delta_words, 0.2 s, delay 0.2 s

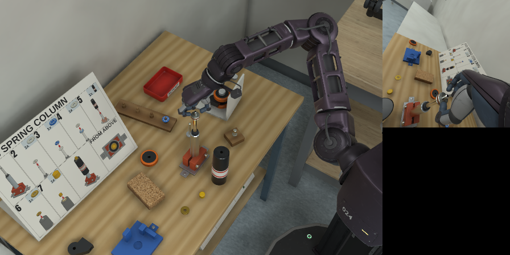R 10 1036 810, 0 100 0, -96 0 -30, 15, tips 13 19 89, 15 57 90, 5 37 61, -8 34 54, -18 33 49. Base. Camera 1283, 0 80 59, 100 0 0

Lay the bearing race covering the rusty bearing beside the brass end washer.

R down 7 open 3t500499501i499504502m500500502r500500501l500500501 B500500500
